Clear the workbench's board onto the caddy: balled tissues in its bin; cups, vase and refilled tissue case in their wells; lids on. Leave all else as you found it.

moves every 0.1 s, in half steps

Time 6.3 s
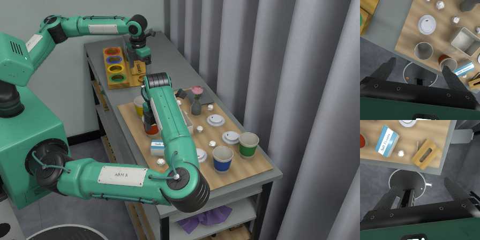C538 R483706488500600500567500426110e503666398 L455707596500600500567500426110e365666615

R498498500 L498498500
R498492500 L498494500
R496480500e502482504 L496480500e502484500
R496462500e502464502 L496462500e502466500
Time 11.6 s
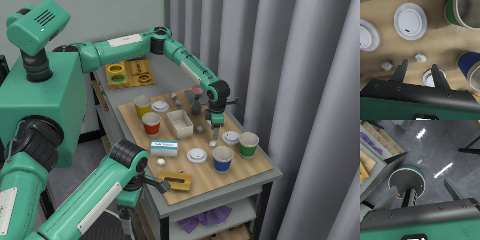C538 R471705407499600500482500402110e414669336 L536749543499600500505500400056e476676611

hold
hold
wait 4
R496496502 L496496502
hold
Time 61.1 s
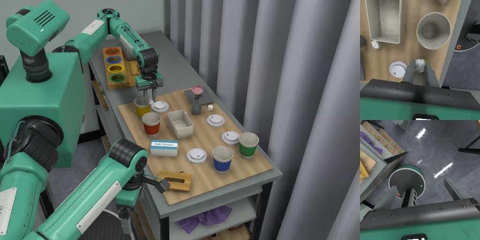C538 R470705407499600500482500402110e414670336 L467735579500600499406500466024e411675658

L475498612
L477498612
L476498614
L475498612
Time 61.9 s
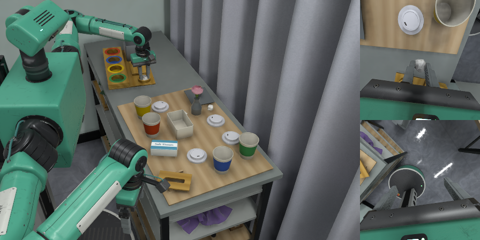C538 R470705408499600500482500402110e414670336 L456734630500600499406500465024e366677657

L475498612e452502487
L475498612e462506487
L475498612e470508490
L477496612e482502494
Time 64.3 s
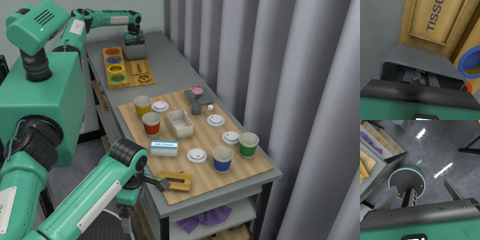C538 R471705408499600500482500402110e414669336 L433757731500600499406500465024e381677659

hold
hold
hold
L500496496
L500496494
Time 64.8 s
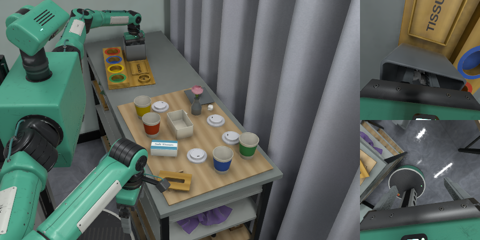C538 R470705408499600500482500402110e414669336 L434757731500600499406500465024e381677659

hold
hold
L500496498
hold
L498496498500500500510
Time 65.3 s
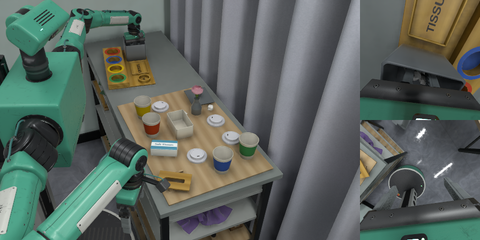C538 R470705408499600500482500402110e414669336 L434757731500600499406500465024e380677659

L498496498
L498492498
L498474498
L498450498
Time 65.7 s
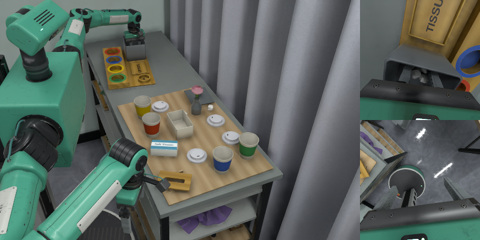C538 R471705408499600500482500402110e414669336 L434754731500600499406500465034e380677659

L498424498e480504496
L500408494
L502418482
L504440466
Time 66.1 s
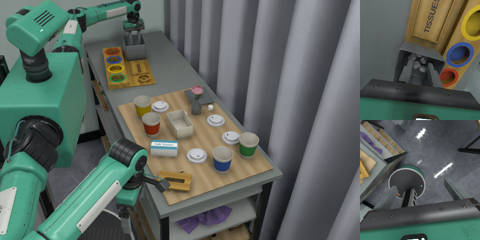C538 R470705408499600500482500402110e414670336 L434739729500600500406500465034e374677658

L511466436
L517484410500500500540
L519494392500500498540e446506487
L521496388500500498540e452508487
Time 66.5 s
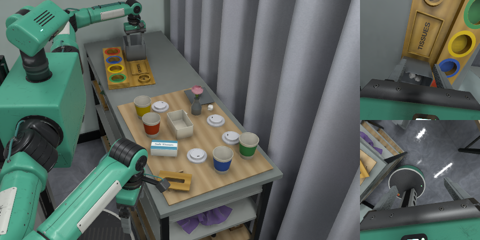C538 R470705408499600500482500402110e414670336 L438734710500600501406500465074e364677656

L521496388498500500537e464504490
L522496386e474504492
L522498386e476506492
L522498386
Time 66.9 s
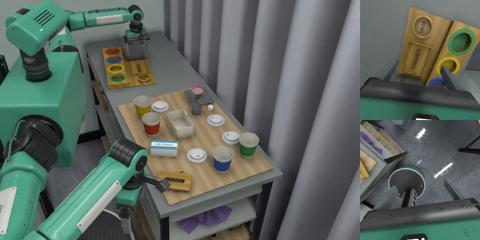C538 R470705408499600500482500402110e414669336 L443734687500600500406500465101e357678654

L521496388498500498500
L523496388
L521498388e506500502
L522498386e514502504
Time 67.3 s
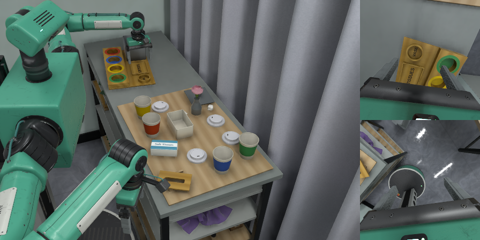C538 R470705408499600500482500402110e414670336 L448733664500600501406501465101e355678653

L522496386e520502506
L521496388e526498508
L521498388e536500510
L521498388
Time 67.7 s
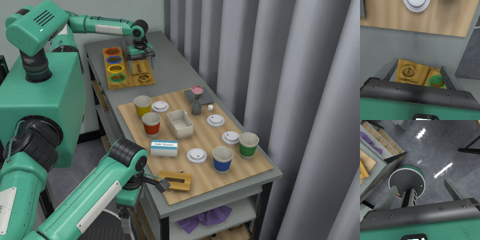C538 R470705408500600500482500402110e414670336 L453733640500600501406500465101e360678655

L521496388
L521496388
L521496388
L519496390
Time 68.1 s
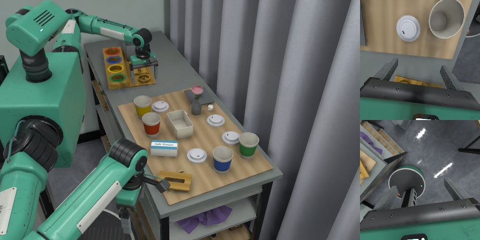C538 R470705408499600500482500402110e414670336 L458732617500600501406500465101e373676658

L519496390498500500500
L521496390
L521498390
L519498390
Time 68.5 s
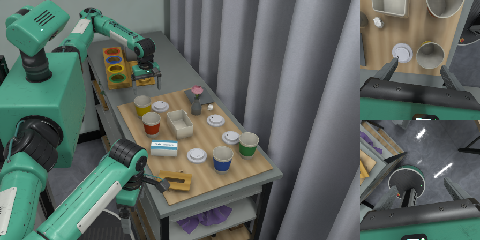C538 R470705408499600500482500402110e414670336 L463732594500600500406500465101e394676660

Re500500500 L519496390e626490484
L519496390e632484474
L521496390
L519496394
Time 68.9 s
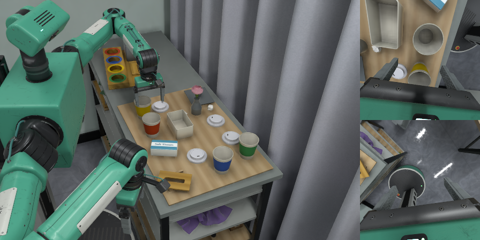C538 R470705408499600500482500402110e414670336 L467732571500600501406500465101e422673655

L515496416
L509498442
L502498470
hold
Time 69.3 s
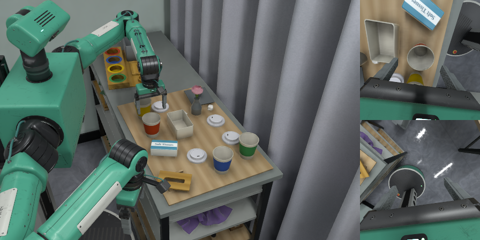C538 R471705407499600500482500402110e414670336 L469731560500600500406500465101e438673647

hold
hold
hold
hold
L498500502
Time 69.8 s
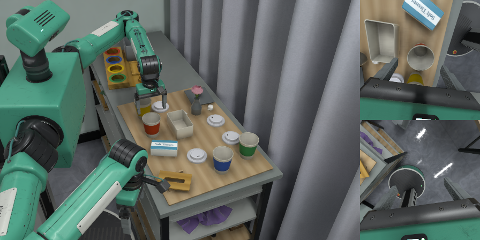C538 R470705407499600500482500402110e414670336 L470731560500600500406500465101e438673648

L498500504
hold
hold
hold
L496520500
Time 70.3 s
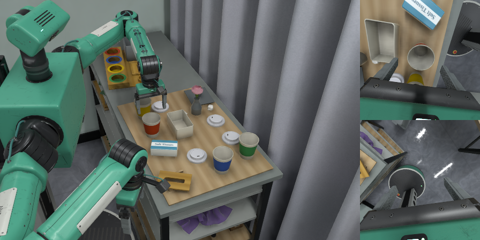C538 R470705407499600500482500402110e414670336 L470731561500600500406500465101e438673648

L494542498
L492560500e502522500
L494566500e504522498
L496556500
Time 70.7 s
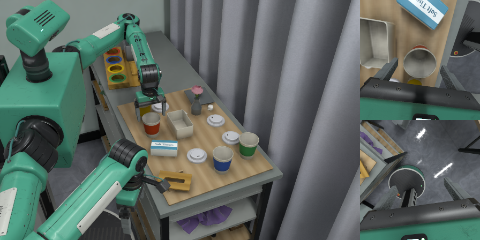C538 R471705407499600500482500402110e414670336 L469741560500600500406500465101e438678647

L498538500
L498518500
hold
hold
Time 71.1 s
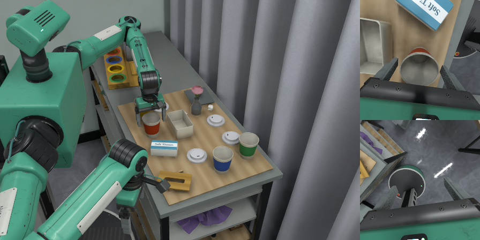C538 R470705407499600500482500402110e414670336 L469748560500600500406500465101e439680647

L500498502500498500468
L500498502
hold
hold
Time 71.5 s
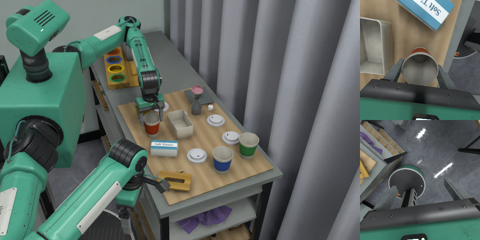C538 R470705407499600500482500402110e414670336 L469748560500600500407500464073e439680647

L498494500
L498476502
L496454506
L492430524
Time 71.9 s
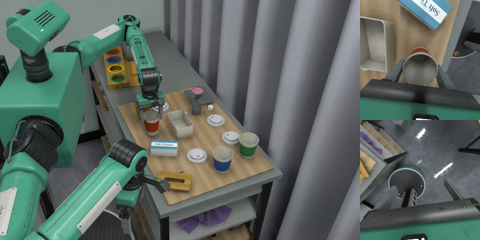C538 R471705407499600500482500402110e414670336 L469744561500600500407500464071e438678648

L487412544500498500500
L485404558498496500500
L481410566500494500500
L479434576500494500500
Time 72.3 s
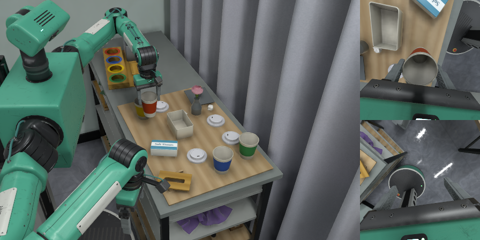C538 R470705407500600500482500402110e414670336 L466725572500600500408500462071e423672654

L477460588500494500500
L475482600500492502500
L471494610502492502500
L469500612502492500500
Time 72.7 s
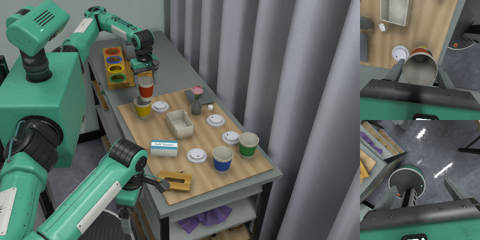C538 R470705407499600500482500402110e414670336 L461719589500600499409500458071e397674659

L467500612502492500500
L467500610500492500500e386520492
Re500498500 L467504610500492500500e394522485
L465508610502492500500e406518483
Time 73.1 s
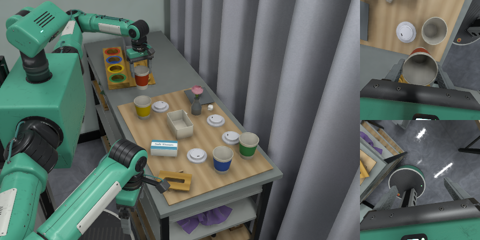C538 R470705408499600500482500402110e414670336 L454720615500600499412499452071e372678658

L463510610502492500500e418514479
L461512607502492500500e426514477
L461510605502492500500e434510477
L459510605502492500500e442506479
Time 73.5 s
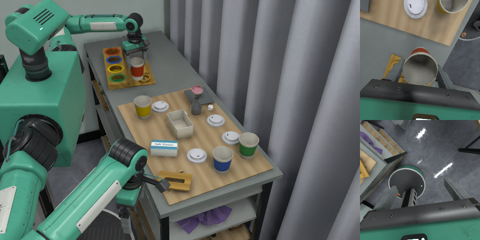C538 R470705408500600500482500402110e414668336 L447722635500600499415500448071e355681653

L455512605502492500500e450506479
L455508605502492500500e454510479
L455508605502492500500e462506481
L453512603502492500500
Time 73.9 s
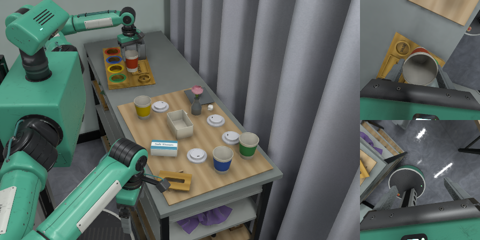C538 R471705408500600500482500402110e414669336 L436725661500600499418500442071e345682649

L451512603502492500500
L451508601502492500500e484500492
L449510601502492500500e488502494
L449510601500492500500e496502498
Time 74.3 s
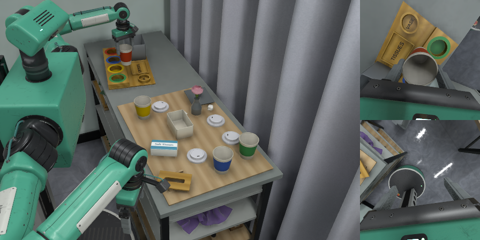C538 R470705408499600500482500402110e414670336 L426728683500600499422500438071e341682646

L447508601500492500500
L447510599502492500500
L447510599502492500500e512502506
L445510597502492500500
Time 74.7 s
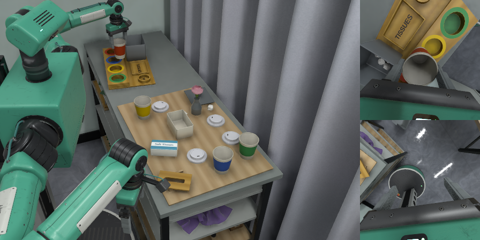C538 R470705408500600500482500402110e414669336 L416730701500600499425499434071e342682647

L447508593502492500500
L457506575
L471502554502496500500
L486500528
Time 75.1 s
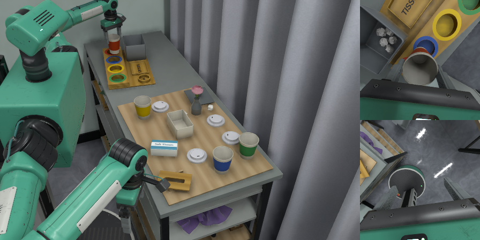C538 R470705408500600500482500402110e414669336 L405732720501600499429499430071e346681649

hold
hold
hold
hold
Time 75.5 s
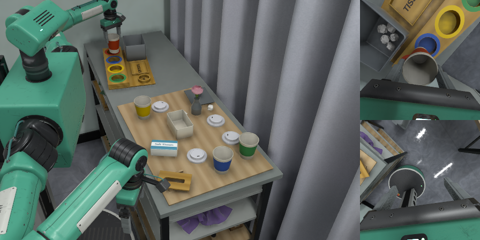C538 R470705408499600500482500402110e414669336 L404732722500600499429500430071e346681649

hold
hold
L500496496
hold
hold
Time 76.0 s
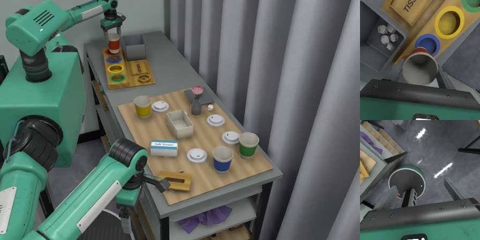C538 R470705408499600500482500402110e414669336 L405732721500600499429500430071e346681649

hold
L490500518
L481504538
L473508560
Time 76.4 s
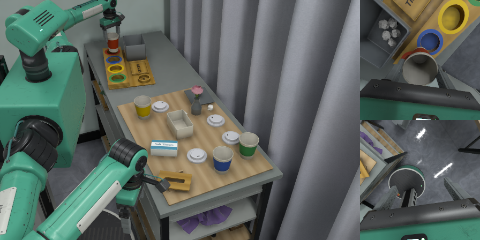C538 R470705408500600500482500402110e414669336 L402733727500600499429500430071e349680651

L469512572
L475520558
L484528534502500502500
L492530516
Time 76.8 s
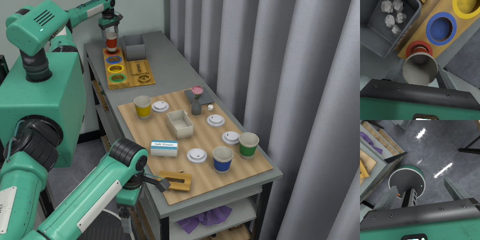C538 R471705408499600500482500402110e414669336 L398738738500600499429499430071e357680654

L494528504e508512504
L496528498
L498530498
L500528498
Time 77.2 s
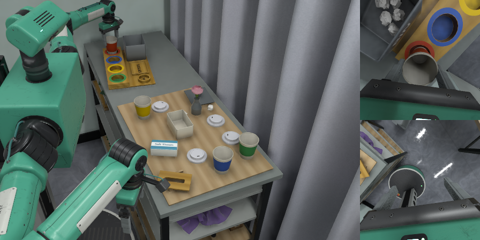C538 R470705408500600500482500402110e414670336 L398744738500600500429500430071e358682654

L498524498
L498514498
hold
hold
hold
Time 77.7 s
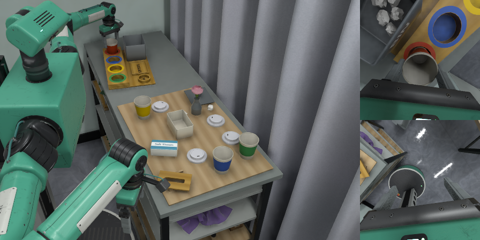C538 R470705408499600500482500402110e414670336 L398748738500600500429500430071e359683654

L498496498500500500514
L498492498
L498472498
L500452496
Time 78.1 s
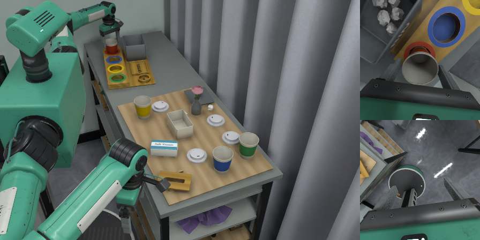C538 R471705408499600500482500402110e414670336 L398747738500600499429499430085e359682654

L508442484500496498500
L518444468500492500500
L537462444500484500500
L555480423500478500471e464504486
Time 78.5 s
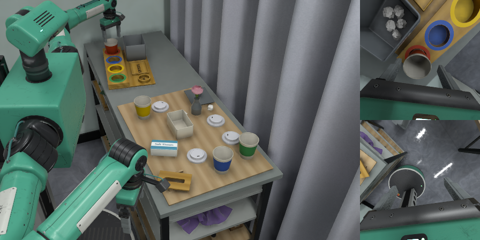C538 R470705408500600500482500402110e414670336 L403736732500600500433500425085e354680653

L563492409500474498500e466514486
L567496405500472498500
L567498405498472498500
L565502405498474500500
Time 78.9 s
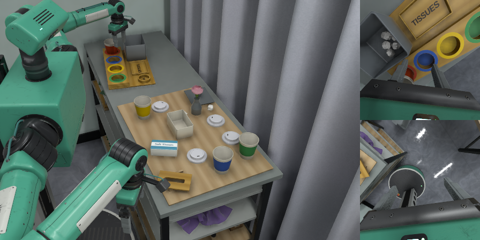C538 R470705408499600500482500402110e414669336 L416735713500600500449500414056e348682650

L567502405498474500500
L567504405498472498500e504504502
L567506405498472498500e510508504
L567506405500474498500e520506508
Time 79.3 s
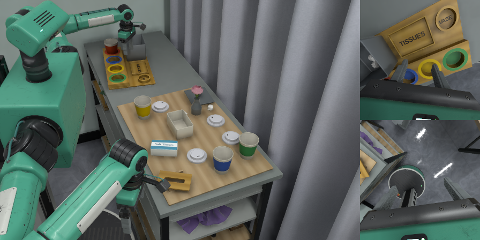C538 R471705408499600500482500402110e414670336 L429736696500600500465500406056e348683650

L567506405500474498500e524498510
L565506405498472500500e534496514
L565506405498472500500e542494517
L565506407498474498500e546492517
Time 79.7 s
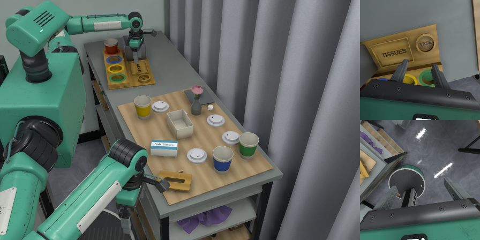C538 R470705408499600500482500402110e414670336 L445737673500600500487500401056e355682653

L565506407498474498500e550494517
L565506407500474500500
L567504407500472500500
L565504405498472498500
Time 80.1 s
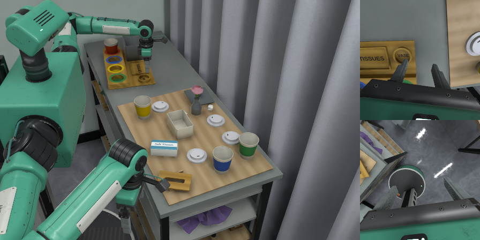C538 R470705408500600500482500402110e414669336 L460739654500600501506501400056e367680657

L563506405498474498500
L565506407500474498500
L565506407500472500500
L565504407498472500500
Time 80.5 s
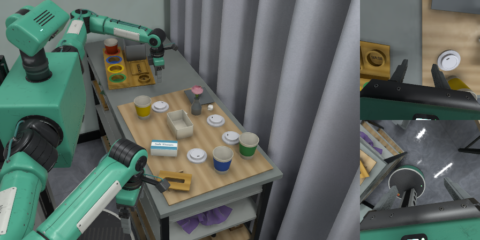C538 R470705408500600500482500402110e414669336 L472740637500600501523501403056e385677660

L565504407498474498500
L565506407500474498500
Re500500500 L565506407500472498500e610484485
L565504407498472500500
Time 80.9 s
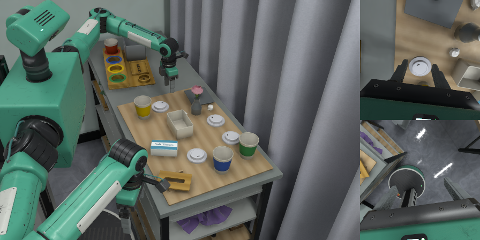C538 R470705408500600500482500402110e414669336 L488742615500600500544500410056e407674658

L563504409500474500500
L559508413500474498500
L549508429500480498500
L535512450498486498500
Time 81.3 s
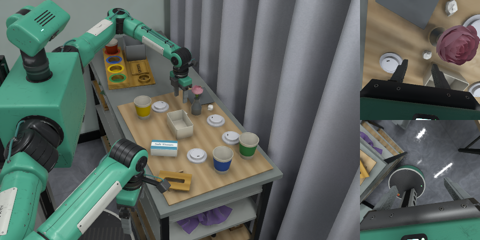C538 R471705407499600500482500402110e414669336 L500744598500600501559500419056e428673652

L516508474
hold
L498498500500500500500
hold
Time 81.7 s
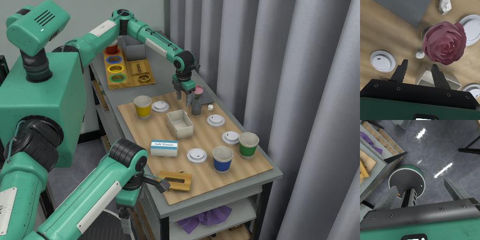C538 R470705408500600500482500402110e414670336 L503745594500600500562500422056e432673651

L498502502
L498522502e504500498
L500546502500498500500e510506496
L500566502
